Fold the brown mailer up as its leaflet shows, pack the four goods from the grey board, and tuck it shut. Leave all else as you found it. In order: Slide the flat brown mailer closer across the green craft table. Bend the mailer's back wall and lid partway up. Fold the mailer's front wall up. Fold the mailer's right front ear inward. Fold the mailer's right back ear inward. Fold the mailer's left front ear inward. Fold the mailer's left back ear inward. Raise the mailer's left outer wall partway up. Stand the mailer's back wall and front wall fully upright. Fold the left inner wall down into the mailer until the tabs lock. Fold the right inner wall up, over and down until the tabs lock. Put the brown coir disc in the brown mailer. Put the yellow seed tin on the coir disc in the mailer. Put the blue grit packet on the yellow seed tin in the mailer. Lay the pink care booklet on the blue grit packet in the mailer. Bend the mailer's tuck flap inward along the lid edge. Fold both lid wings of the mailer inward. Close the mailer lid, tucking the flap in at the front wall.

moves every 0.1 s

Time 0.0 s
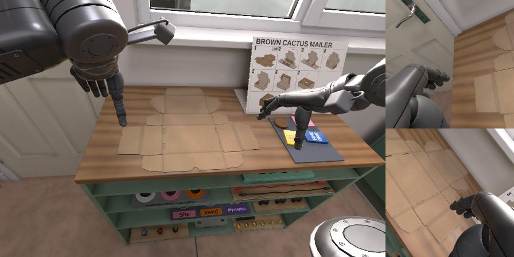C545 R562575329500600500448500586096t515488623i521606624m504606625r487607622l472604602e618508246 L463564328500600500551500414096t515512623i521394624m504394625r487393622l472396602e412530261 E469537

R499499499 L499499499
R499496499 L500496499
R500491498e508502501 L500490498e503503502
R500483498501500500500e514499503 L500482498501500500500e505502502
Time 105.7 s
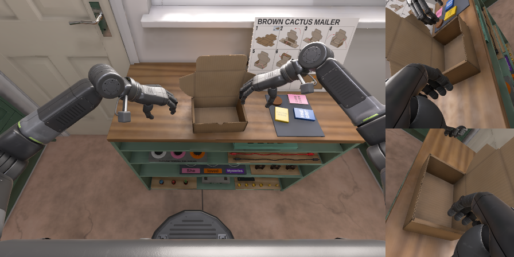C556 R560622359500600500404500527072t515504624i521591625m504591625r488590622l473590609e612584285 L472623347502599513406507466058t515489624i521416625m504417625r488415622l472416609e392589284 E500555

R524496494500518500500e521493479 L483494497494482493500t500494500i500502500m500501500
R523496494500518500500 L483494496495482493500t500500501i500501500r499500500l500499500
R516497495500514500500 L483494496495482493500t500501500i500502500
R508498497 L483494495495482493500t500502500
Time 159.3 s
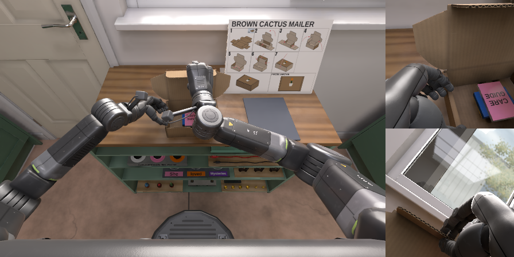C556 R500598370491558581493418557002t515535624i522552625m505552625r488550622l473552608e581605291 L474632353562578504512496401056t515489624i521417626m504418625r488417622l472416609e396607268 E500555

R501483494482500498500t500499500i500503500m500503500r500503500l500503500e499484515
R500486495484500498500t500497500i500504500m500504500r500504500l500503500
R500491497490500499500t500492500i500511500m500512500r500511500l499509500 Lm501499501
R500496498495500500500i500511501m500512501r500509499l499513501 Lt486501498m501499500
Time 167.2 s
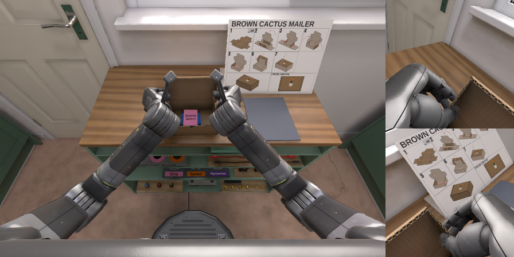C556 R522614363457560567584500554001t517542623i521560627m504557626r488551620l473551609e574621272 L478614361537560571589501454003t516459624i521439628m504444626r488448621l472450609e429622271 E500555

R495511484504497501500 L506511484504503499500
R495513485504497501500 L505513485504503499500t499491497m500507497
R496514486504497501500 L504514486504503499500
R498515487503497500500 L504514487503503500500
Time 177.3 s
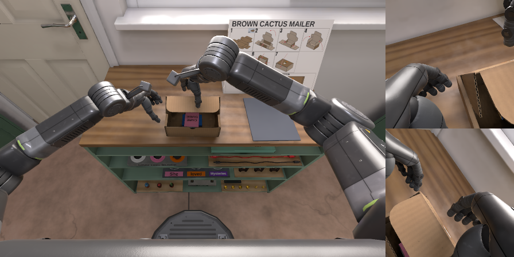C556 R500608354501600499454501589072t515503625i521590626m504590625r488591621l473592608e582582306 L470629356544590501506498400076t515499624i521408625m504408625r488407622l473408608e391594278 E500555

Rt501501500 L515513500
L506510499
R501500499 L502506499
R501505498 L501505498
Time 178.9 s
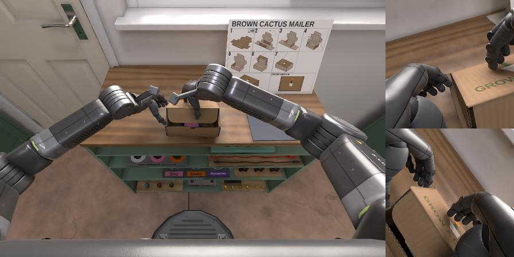C556 R500623354501600503458498591075t516500624i521590626m504590625r488591621l473592608e583590302 L474632357544590500504498400076t516499624i521407625m504408625r488407622l473408608e394596280 E500555

R501509497508500501500
R501508498507500501500
R501509498506500500500t498507501 Lt497498500
R501509499505500500500
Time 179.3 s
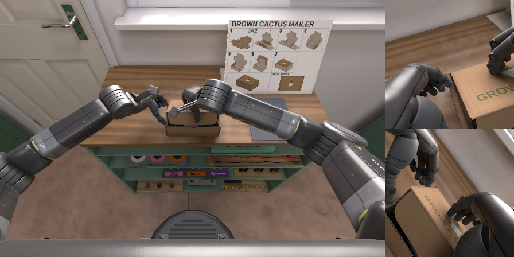C556 R500626353500599511458490590073t515502624i521591626m504590625r488591621l473592608e584594299 L473632357544590500504498400076t516499625i521407625m504408625r488407622l473408608e394596280 E500555

R501508499t499507501i500499500
R501508500502500500500
R501509499 Lt496499500
R501510499498500499500
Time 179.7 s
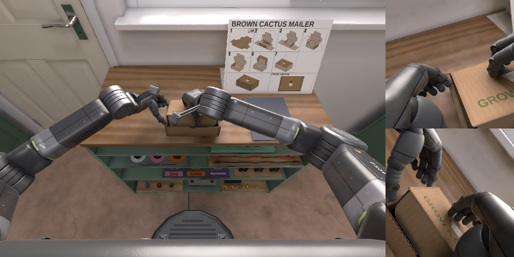C556 R500628353500599516458486590074t515502624i520592625m504590625r488591621l473592608e585595298 L473632357544590500504498400076t515498625i521407625m504408625r488407622l473408608e394596280 E500555

R501510498496500499500i501497500
Rt499508500
R501507500i501495500 Li501502501
Rm500499501
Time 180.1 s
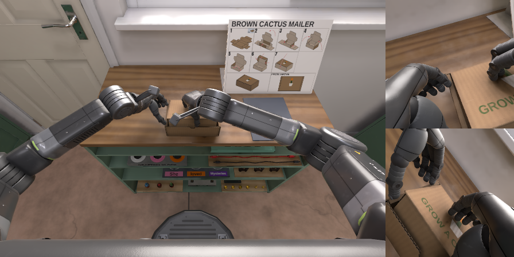C556 R500629352500599514459487590075t516502624i520593625m504591624r488591621l473592608e585596297 L473632357544590500504498400076t515499625i521407625m504408625r488407622l473407608e394596280 E500555

Ri501494501
Rt498509500 Lt496499499
R501505496495499499500i502493501 Lt499497500i500501500m500501500
R501505489491499499500e501496503 Lt500492500i500503500m500502500
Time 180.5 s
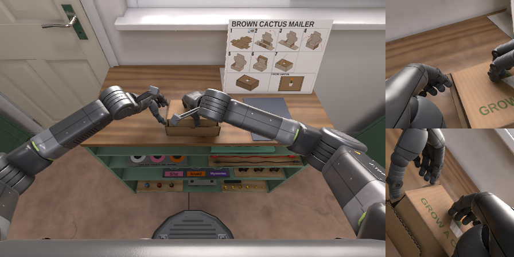C556 R500630351499599513459488590074t516504624i521593625m503593625r488591621l473592608e585596297 L473632357544590500505498400076t515499624i521408626m504408625r488407622l473407608e394596280 E500555

R501505483487499499500i502492501m501498501 Lt500489501i500505500m500503500
R501505479486499499500i501491501m501496501 Lt500492501i500504500m500501500
R501505481488499499500t500498500m501496501 Lt500494500i500503500
R500508486t501494500 Lt499496500i500501500m500499500
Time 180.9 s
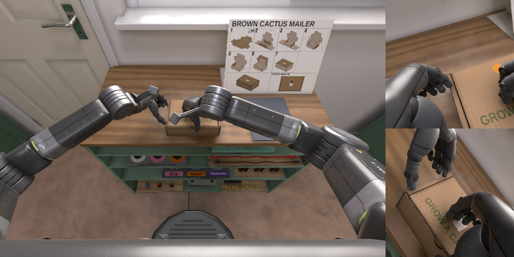C556 R500631344500600498458502591064t514509624i522585626m504592626r488591621l473592608e585595298 L473632356544590500504498400073t516498624i521409625m504410625r488407622l473407608e394596279 E500555

R500509491t501493500i499503500 Lt499497500
R501506496498500500500i499505500m500496500 Lt499498500m500499500
R502493497i499505500m501496500 L502496499
R505472498m501495500 L501479498t499499500i499500500m500499500
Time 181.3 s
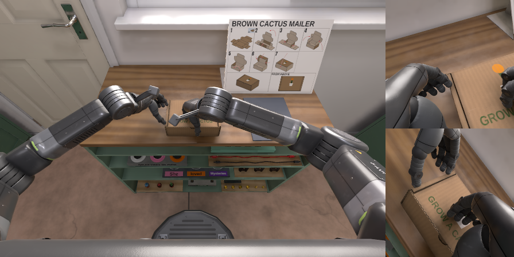C556 R500631342500600497458503591071t515504624i521590626m504589626r488591621l473592608e585595297 L474632356544590500504497400073t515497624i521409625m504409625r488407622l473407608e394596279 E500555

R515455501 L497462496
R531453502m500501500 L489453493t500502500i500499500m500499500e485478502
R546465503m500502500 L481458487e478476495
R555474504 L474462483
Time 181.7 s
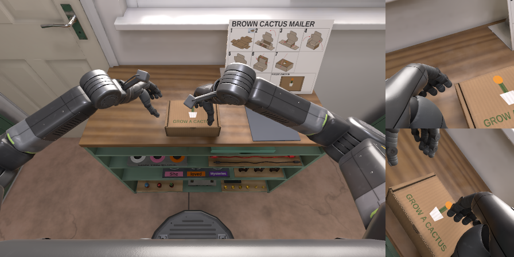C556 R513615343500600496458503591071t515503624i521590626m504589626r488591621l473592608e593588298 L469616353544590500504498400075t515498624i521408625m504408625r488407622l473407608e389590280 E500555

R559481504m500502500e547480479 L470468480
R560483505 L467471479
R560483505 L472478483
R558484504 L485488490
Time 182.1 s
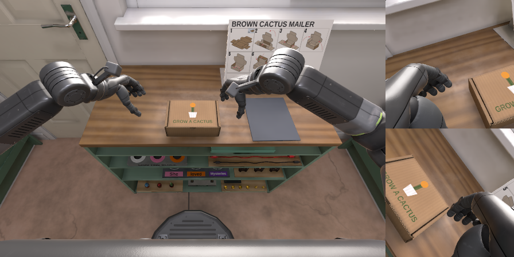C556 R535609345500600496458504591072t515503624i521590626m504591626r488591621l473592608e610581289 L457606346544590500505498400075t515498624i521408625m504408625r488407622l473407608e379581272 E500555

R547487503
R528492502
hold
hold
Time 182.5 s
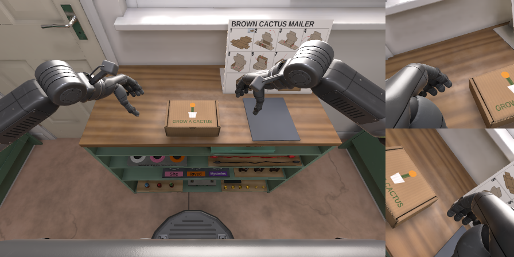C556 R545606346500600496458504591072t515503624i521590626m504591626r488591621l473592608e617577282 L457606346544590500504498400075t515498624i521408625m504408625r488407622l473407608e377580271 E500555

hold
hold
hold
R500500499
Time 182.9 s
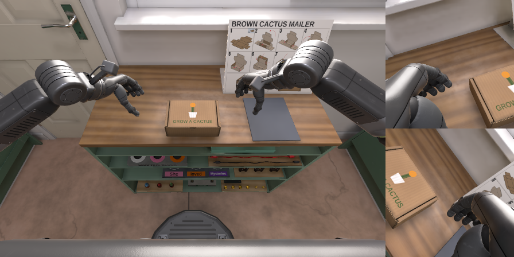C556 R545606346500600496458504591072t515503624i521590626m504591626r488591621l473592608e618577283 L457606346544590500504498400075t515498624i521408625m504408625r488407622l473407608e378580271 E500555

hold
hold
hold
hold
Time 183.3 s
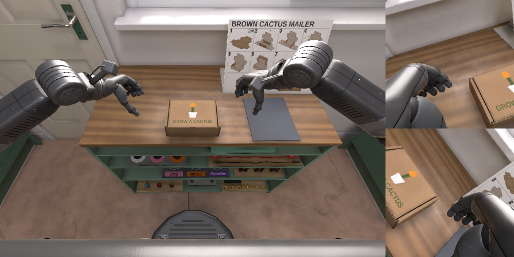C556 R544607346500600496458504591072t515503624i521590626m504591626r488591621l473592608e618577283 L457606346544590500504498400075t515498624i521408625m504408625r488407622l473407608e378580271 E500555

done
